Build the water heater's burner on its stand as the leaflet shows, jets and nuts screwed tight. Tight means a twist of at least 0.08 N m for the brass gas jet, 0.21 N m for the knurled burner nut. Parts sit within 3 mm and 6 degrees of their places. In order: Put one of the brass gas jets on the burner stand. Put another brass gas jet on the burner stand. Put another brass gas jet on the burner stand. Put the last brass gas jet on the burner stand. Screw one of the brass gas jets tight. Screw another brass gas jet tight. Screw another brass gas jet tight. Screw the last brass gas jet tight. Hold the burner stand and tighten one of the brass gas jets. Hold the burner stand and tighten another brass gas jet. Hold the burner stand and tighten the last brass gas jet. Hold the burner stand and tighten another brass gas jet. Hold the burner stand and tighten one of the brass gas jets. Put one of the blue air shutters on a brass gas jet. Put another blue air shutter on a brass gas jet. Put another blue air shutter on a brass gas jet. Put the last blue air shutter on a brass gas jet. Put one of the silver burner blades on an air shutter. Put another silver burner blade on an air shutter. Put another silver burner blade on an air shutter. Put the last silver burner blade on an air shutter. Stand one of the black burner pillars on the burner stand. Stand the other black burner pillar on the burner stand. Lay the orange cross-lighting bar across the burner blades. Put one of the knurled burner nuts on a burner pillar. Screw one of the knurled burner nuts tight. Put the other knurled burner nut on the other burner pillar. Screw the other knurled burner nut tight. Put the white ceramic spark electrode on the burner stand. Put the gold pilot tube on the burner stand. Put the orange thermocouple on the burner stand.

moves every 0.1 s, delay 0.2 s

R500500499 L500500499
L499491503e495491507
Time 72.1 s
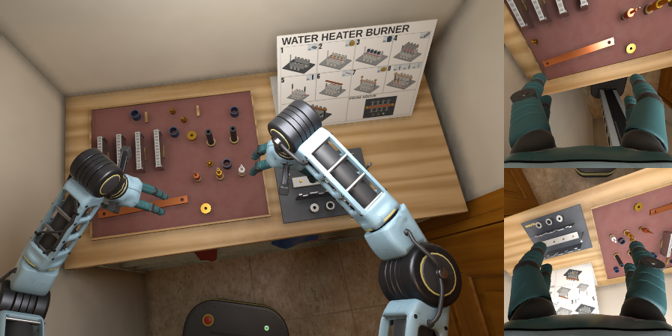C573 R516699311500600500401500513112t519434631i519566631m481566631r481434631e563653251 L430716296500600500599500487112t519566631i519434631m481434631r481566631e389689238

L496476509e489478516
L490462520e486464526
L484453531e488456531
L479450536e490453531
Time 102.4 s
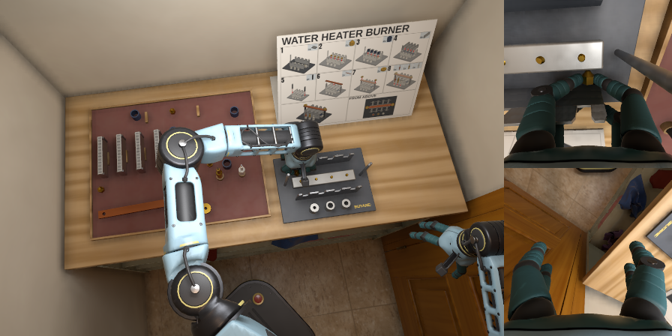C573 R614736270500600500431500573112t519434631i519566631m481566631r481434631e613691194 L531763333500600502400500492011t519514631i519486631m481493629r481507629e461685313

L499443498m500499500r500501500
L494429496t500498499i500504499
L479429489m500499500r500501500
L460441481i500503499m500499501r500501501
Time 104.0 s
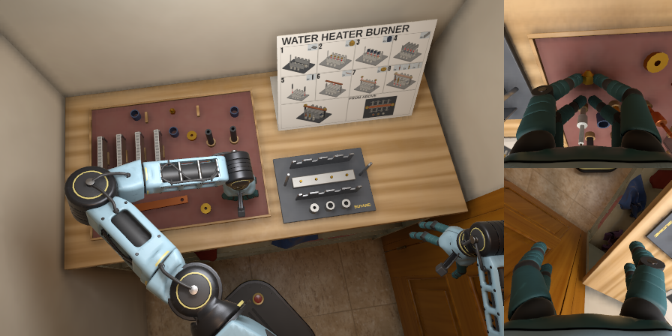C573 R614737270500600500432500573112t519434631i519566631m481566631r481434631e613691194 L490760312500600502400500492012t519514631i519486631m481490630r481508630e421681290

Lt500497499i500505498m500501499
Lr500501500
L499501499500495500500t500498500i500503499m500498501r500502501
L498501499500487500500
L497501498500475500500t500497499i500505498m500500501r500499500
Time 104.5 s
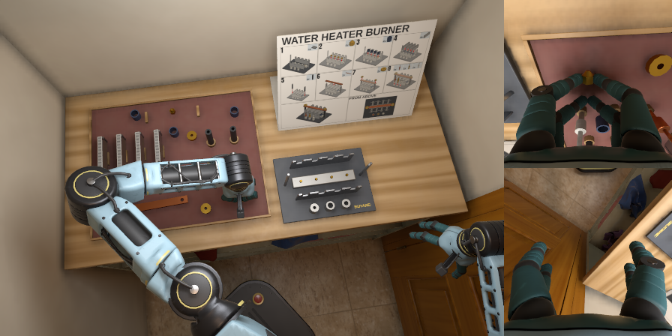C573 R614737270500600500431500573112t519434631i519566631m481566631r481434631e613691194 L490761312500600502400500492012t519514631i519486631m481492629r481507629e421681290

L495501498500465500500i500504499r500499500
L495502497500458500500t500498499i500503499m500499500r500501500
L494502496500455500500
L495502495500453500500i500503499
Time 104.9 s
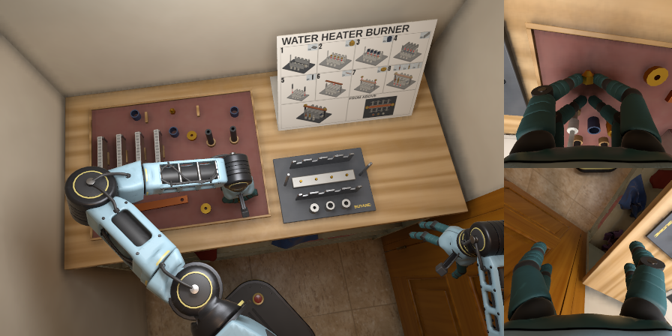C573 R614737270500600500431500573112t519434631i519566631m481566631r481434631e613691194 L489762312499600502406500465012t519514631i519486631m481491630r481508630e421680289

L495501494500453500500e497502495
L496502493500453500500e497503495
L497502493500453500500
L498502492500454500500i500504499m500501500r500499500
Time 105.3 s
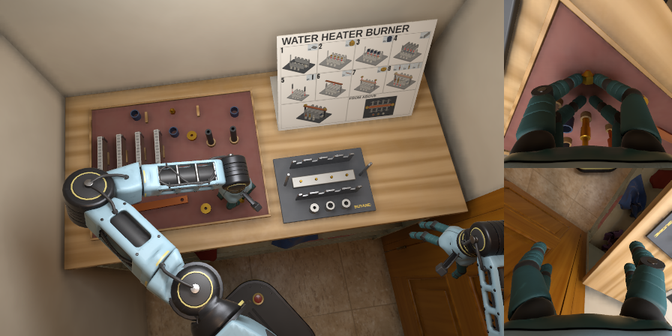C573 R614737270500600500432500573112t519434631i519566631m481566631r481434631e613692194 L488762310498600501437500423012t519514631i519485631m481490630r481509630e420681288

L499503492500455500500
L499504492500462500500
L500506494500471499500
L500506496500482499500i500503499m500499500r500501500
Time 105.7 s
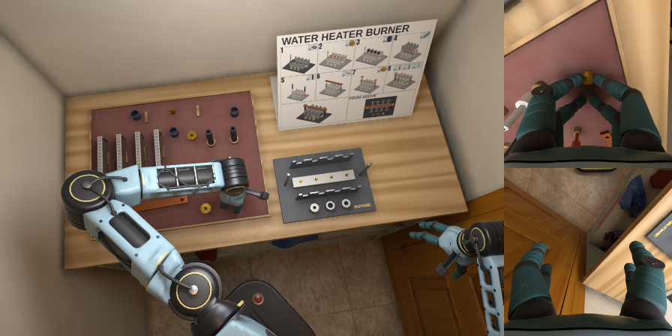C573 R614737270500600500431500573112t519434631i519566631m481566631r481434631e613691194 L487763308498600500483500401012t519514631i519486631m481491630r481509630e420681288

Lt500499500
hold
Li500502499
hold
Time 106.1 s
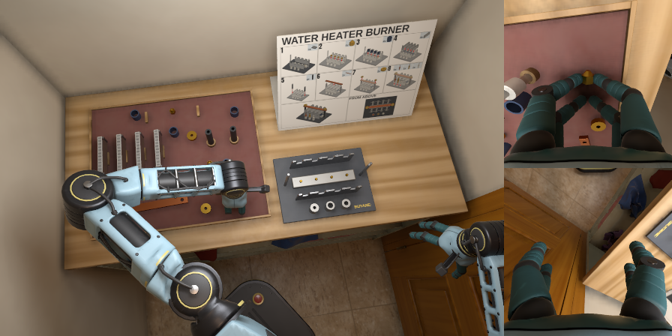C573 R614737270500600500431500573112t519434631i519566631m481566631r481434631e613691194 L487764307499600500504500400012t519514631i519486631m481490630r481509630e420681288

Lm500499500
hold
Lt500499500i500501500m500500501
Lt500501500i500499500m500499500r500501500
Lt500504500i500497500m500497500r500504500
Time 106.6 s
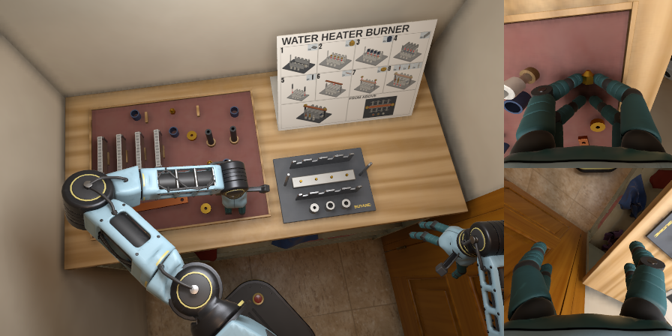C573 R614736270500600500432500573112t519434631i519566631m481566631r481434631e613691194 L487764307499600500504500400013t519515631i519485631m481489630r481510630e420681288

Lt500506500i500495500m500495500r500506500
Lt500507500i500493500m500491500r500510501
Lt500504500i500495500m500492501r500509501
hold
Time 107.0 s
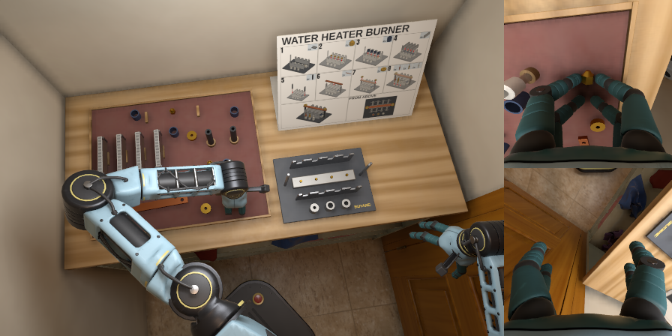C573 R614736270500600500432500573112t519434631i519566631m481566631r481434631e613691194 L487764307499600500504500400021t519519632i519482631m481486631r481514630e420681288

Lm500497500
Lm500498500r500502500
L501499499
L508492499500499498500
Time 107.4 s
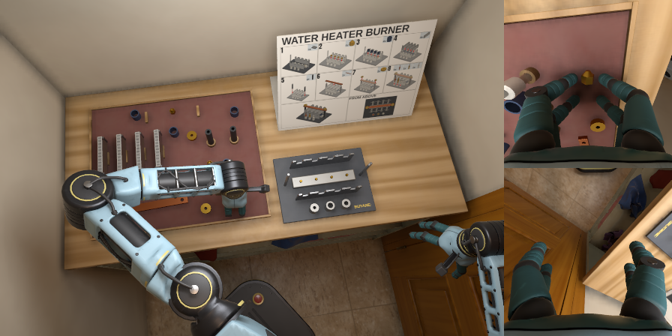C573 R614736270500600500432500573112t519434631i519566631m481566631r481434631e613691194 L487764307499600500504500400028t519522632i519478631m481479631r481521631e420681288

L516484499500499496500
L523482500500500494500
L526485500501500493500
L520491500
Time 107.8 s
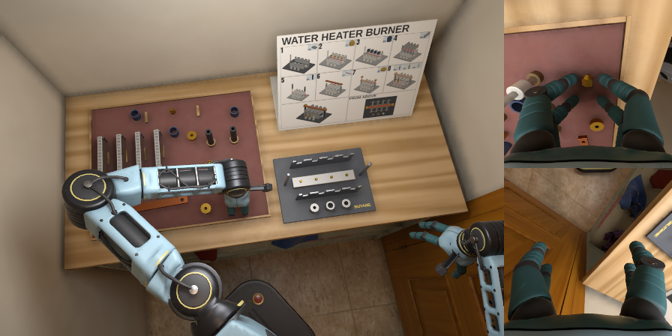C573 R614736270500600500432500573112t519434631i519566631m481566631r481434631e613691194 L490761307501600500505500400028t519522632i519478631m481478631r481522631e420681288

hold
L503499499500500498500
hold
hold
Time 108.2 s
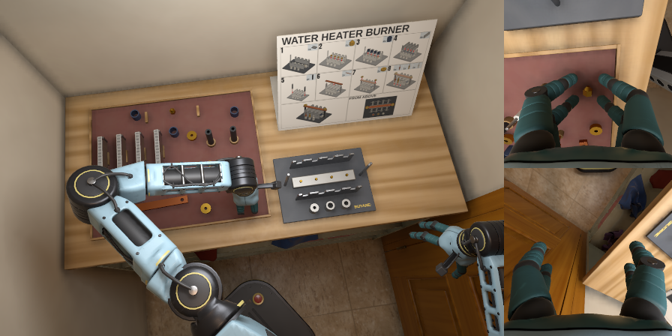C573 R614737270500600500431500573112t519434631i519566631m481566631r481434631e613691194 L496758308506600500505500400028t519522632i519478631m481478631r481522631e422681290

hold
L500508499500500501500
L500514499500501501500
L500519499500501502500
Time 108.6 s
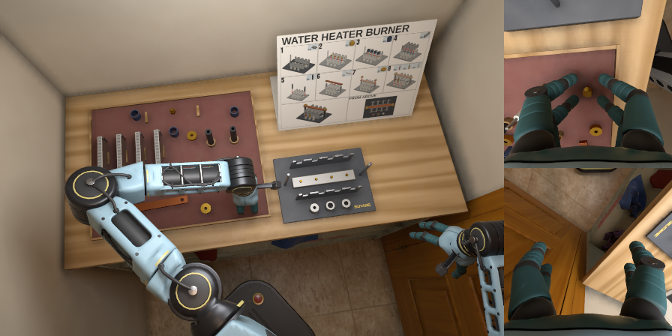C573 R614736270500600500431500573112t519434631i519566631m481566631r481434631e613691194 L496758308507600500505500400028t519522632i519478631m481478631r481522631e421681290

L500519499
L500513498
hold
hold
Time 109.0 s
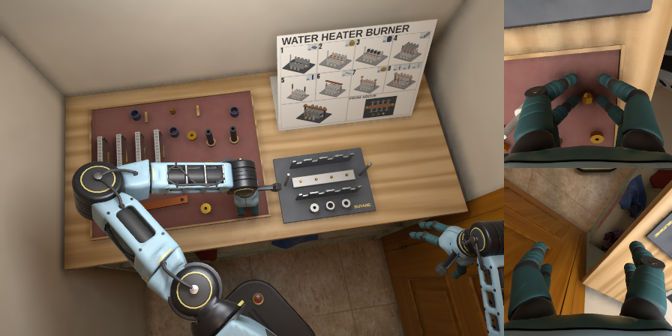C573 R614737270500600500431500573112t519434631i519566631m481566631r481434631e613691194 L497764308505600500504500400028t519522632i519478631m481478631r481522631e424681292

Lt500494500i500506500m500505500r500495500
L499502499
Lt500494500r500495500
Lt500496500i500504500m500505500r500495500
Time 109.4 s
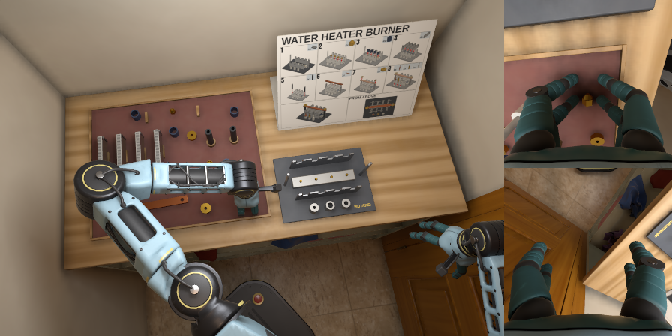C573 R614737270500600500432500573112t519434631i519566631m481566631r481434631e613691194 L497764308505600500503500400020t519518632i519482631m481480631r481519631e424681293

Lt500496499i500505499m500505499r500496499
Lt500491496i500514495m500514495r500487495
Lt500500499i500501500m500503500r500498500
Lt500503501m500501501
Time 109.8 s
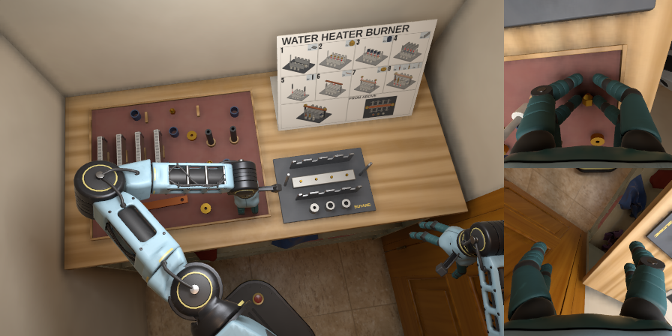C573 R614737270500600500432500573112t519434631i519566631m481566631r481434631e613691194 L497764308505600500503500400006t519511630i519489630m481485630r481514630e424681293

Lm500501501
Lr500500501
hold
hold
Lt500498499i500503499m500504499r500496499
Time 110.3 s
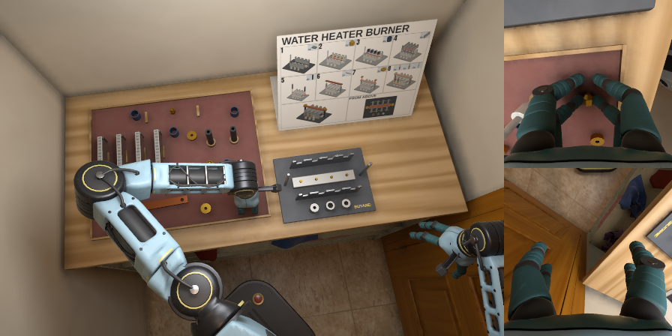C573 R614736270500600500431500573112t519434631i519566631m481566631r481434631e613691194 L497764308505600500504500400011t519514631i519487631m481485631r481514631e424681293

Lt500494498i500509497m500510497r500491497
Lt500490496i500515493m500516493r500484493
Lt500490496i500515493m500518492r500482492
Lt500504502i500493503m500501500r500499500
Lr500499500
hold
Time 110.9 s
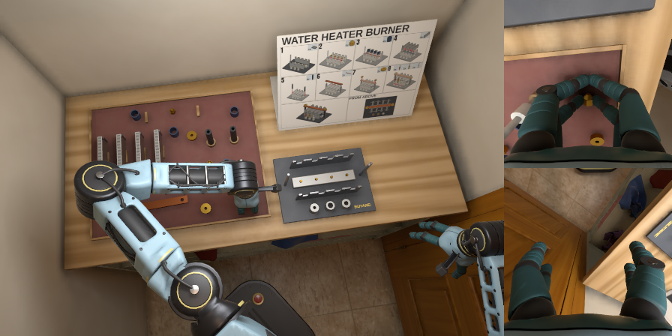C573 R614736270500600500432500573112t519434631i519566631m481566631r481434631e613691194 L497764308505600500504500400000t519508629i519495628m481487631r481513631e424681293

Lr500498500
L499501499500500498500m500502500r500497500
L498497499500500491500e485501482
L497494499500500481500
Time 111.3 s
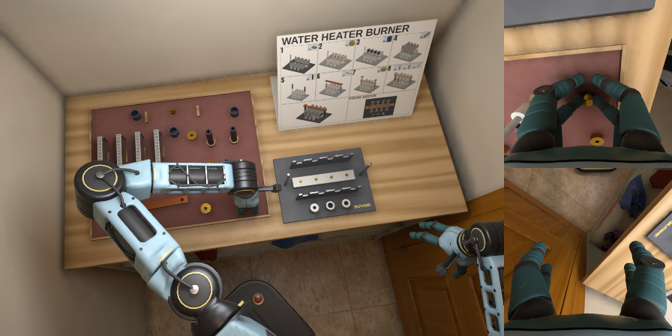C573 R614736270500600500431500573112t519434631i519566631m481566631r481434631e613691194 L497764308505600500504500400008t519512631i519488631m481486631r481514631e424681293

L495492498500499470500m500503500r500496500
L493492498501499462500m500504499r500496499
L491494498502498457500r500496499e463504426
L490496500503498455500m500505498r500496498e471515426
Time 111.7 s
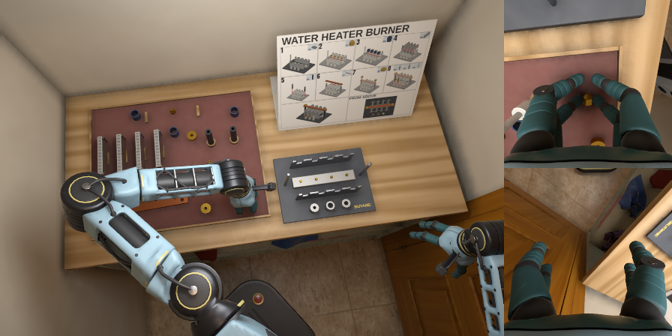C573 R614737270500600500431500573112t519434631i519566631m481566631r481434631e613691194 L496762307526597500504499400009t519512631i519487631m481485632r481514632e414681279

L490498501503497455500r500495498e481531429
L490499502503497455500m500505498e491544435
L490501501503497454500m500505498r500495498e501553444
L492502500503497456500m500506498e509555457
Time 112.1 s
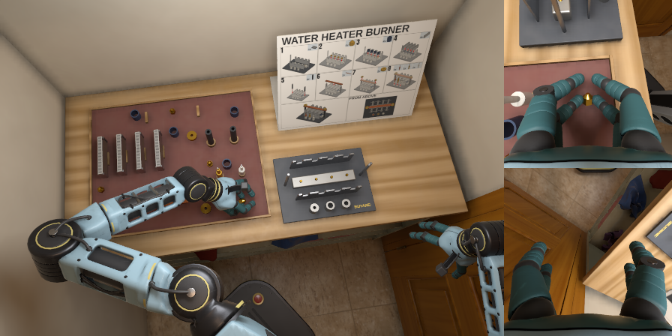C573 R614736270500600500432500573112t519434631i519566631m481566631r481434631e613691194 L494760307568574502505499400009t519512631i519487631m481486632r481514632e407688256

L495501500503498467500e509540474
Lr500494498e507523489
Lr500494497
Lm500507498
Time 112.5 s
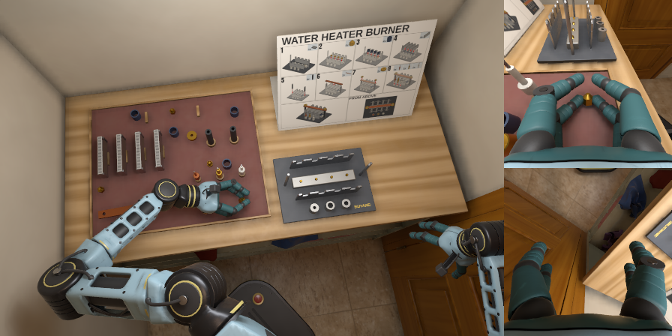C573 R614736270500600500431500573112t519434631i519566631m481566631r481434631e613691194 L492760307591540506507499400009t519512631i519487631m481486632r481514632e409701246

Lr500494497
hold
Lm500507497r500493498
Lm500508497
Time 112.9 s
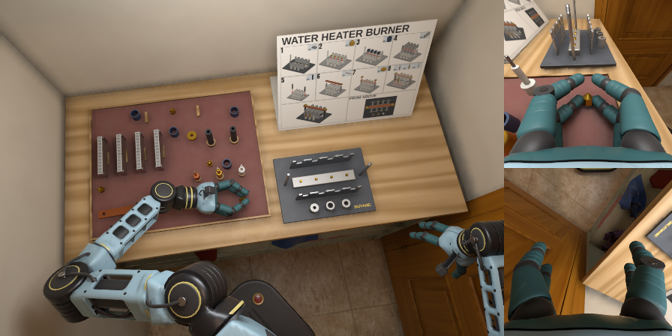C573 R614736270500600500432500573112t519434631i519566631m481566631r481434631e613691194 L492760307594534507507500400009t519512631i519487631m481486632r481514631e409703245

L500502499
L500504499
L500505499m500508497r500492497
hold
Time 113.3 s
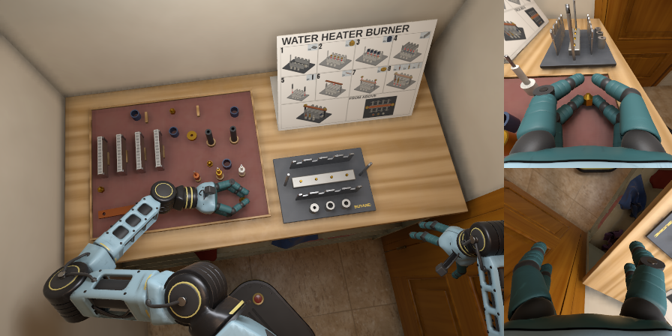C573 R614736270500600500431500573112t519434631i519566631m481566631r481434631e613691194 L492760307594535507507500400009t519512631i519487631m481487631r481514631e409703245

Lr500491497
hold
hold
Lt500507500i500493500m500501497r500498498
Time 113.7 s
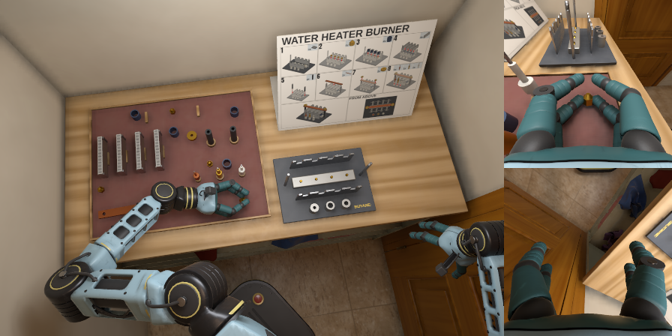C573 R614736270500600500431500573112t519434631i519566631m481566631r481434631e613691194 L492761307594535507507500400009t519512631i519487631m481487631r481514631e409703246

Lt500509500i500491500m500498497r500502498
Lm500497497r500503498
Lm500496499r500504499
Lm500495501r500505500
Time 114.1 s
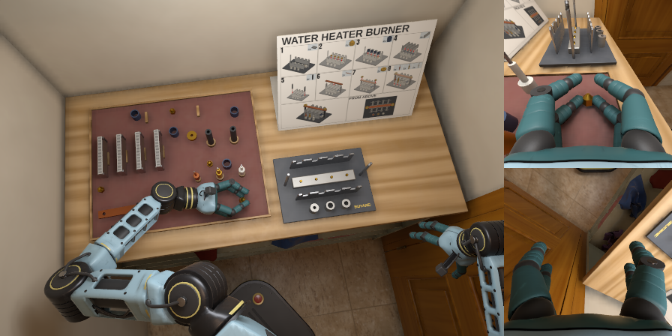C573 R614736270500600500431500573112t519434631i519566631m481566631r481434631e613691194 L492761307594535507507500400019t519518631i519483631m481485630r481515631e409703246

Lm500495502r500505501
L500500499500500502500
L501494499499499511500r500502501
L503489500499499522500t500499500i500502500
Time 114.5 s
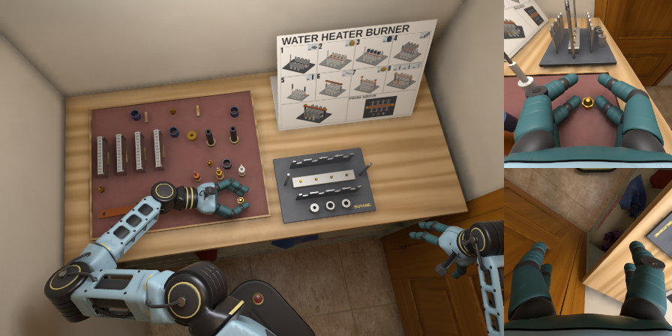C573 R614736270500600500431500573112t519434631i519566631m481566631r481434631e613691194 L492761307594535507507500400026t519521631i519479631m481480630r481520630e409703246

L505486500498499534500t500494498i500510497m500509498r500492498
L509488500498500541500t500499500i500502500m500501500r500499500e504405567
L513491498497501544500t500492498i500512496m500511497r500489497e519411576
L518493496497502544500t500501501i500497501m500498501r500501501e530433574
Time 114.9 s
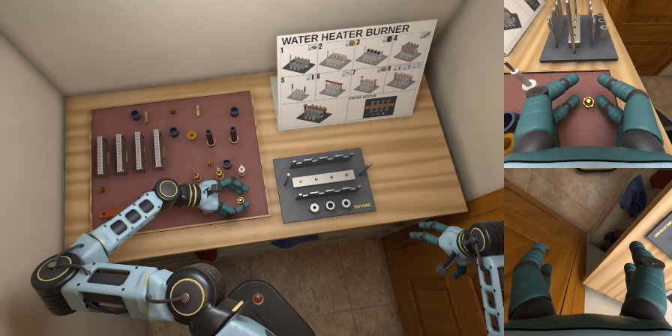C573 R614736270500600500431500573112t519434631i519566631m481566631r481434631e613691194 L492758308581558507509500400019t519518630i519483630m481482630r481518630e406682257

L517496496497501541500e532467563
L513497499499499537500r500505502e529493552
L507498502500498530500
L503498503501498522500
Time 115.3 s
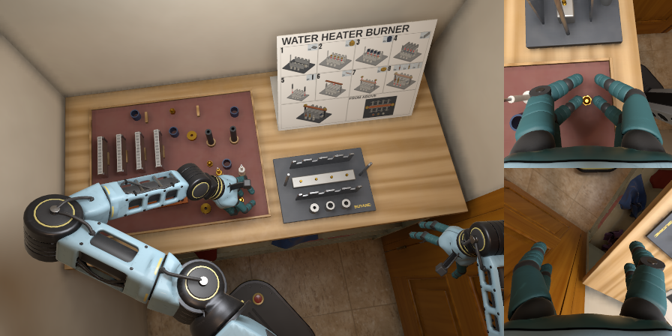C573 R614737270500600500432500573112t519434631i519566631m481566631r481434631e613691194 L495757307549587501506498400017t519517631i519484630m481483630r481516630e413666275

L500499503501499514500
L499500501
L499500500
hold
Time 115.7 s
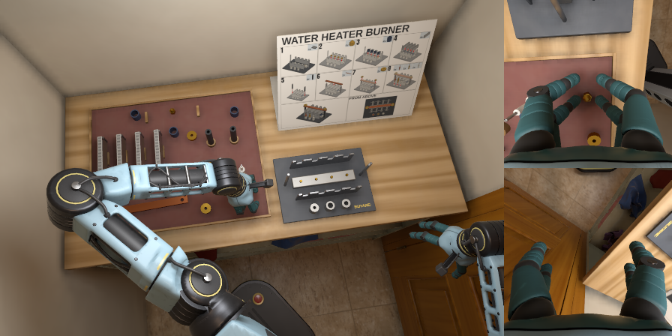C573 R614737270500600500432500573112t519434631i519566631m481566631r481434631e613691194 L497756308522597502508500400021t519519631i519481631m481481631r481519631e419669286

hold
L498503498500506500500
L496506497500512500500
L494511496500517500500
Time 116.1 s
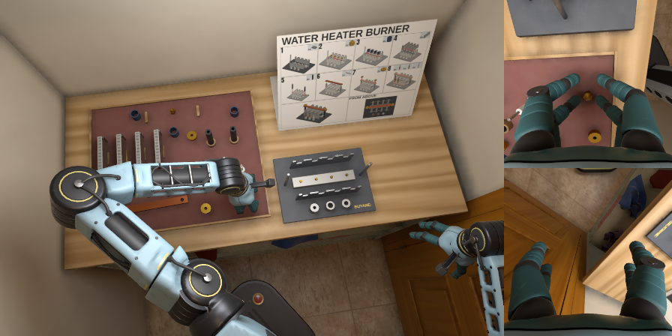C573 R614736270500600500432500573112t519434631i519566631m481566631r481434631e613691194 L497756308521598502507500400021t519519631i519481631m481481631r481519631e420670287

L494515496500518500500
L496518497500514500500
L497518497
L499513498
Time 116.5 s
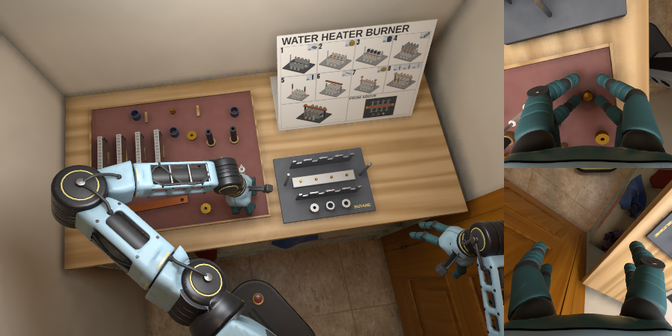C573 R614736270500600500431500573112t519434631i519566631m481566631r481434631e613691194 L495760307521598498488500401021t519519631i519481631m481481631r481519631e420670287

hold
hold
L499502499
hold
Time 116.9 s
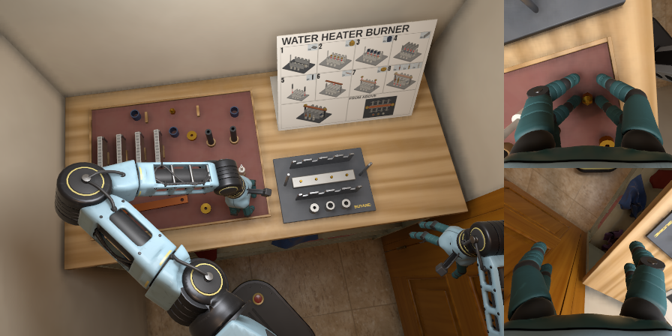C573 R615737270500600500432500573112t519434631i519566631m481566631r481434631e613691194 L495763307520598497485500401021t519519631i519481631m481481631r481519631e421671289

hold
L500501499t500495500i500505500m500504500r500496500
hold
Lt500495500i500505500m500504500r500495500
Lt500499500i500501500m500501500r500499500
Lt500494498i500510497m500510497r500490497
L500501500t500488495i500518492m500518492r500481492
